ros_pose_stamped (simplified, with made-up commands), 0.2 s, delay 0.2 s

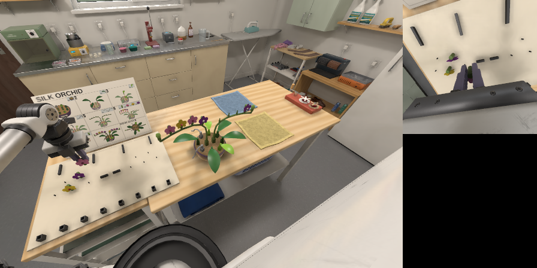R 750 231 118, 1 1 -100, 0 -100 -1, 12. Base. Camera 242 -36 607, 62 -31 -72, -45 -89 0
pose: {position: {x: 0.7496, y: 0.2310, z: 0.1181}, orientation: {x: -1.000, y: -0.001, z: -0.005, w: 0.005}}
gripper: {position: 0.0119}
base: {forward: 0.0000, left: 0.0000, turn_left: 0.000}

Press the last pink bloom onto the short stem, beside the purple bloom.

pose: {position: {x: 0.7331, y: 0.1196, z: 0.1652}, orientation: {x: -1.000, y: -0.002, z: -0.001, w: 0.006}}
gripper: {position: 0.0000}
base: {forward: 0.0000, left: -0.0001, turn_left: 0.000}
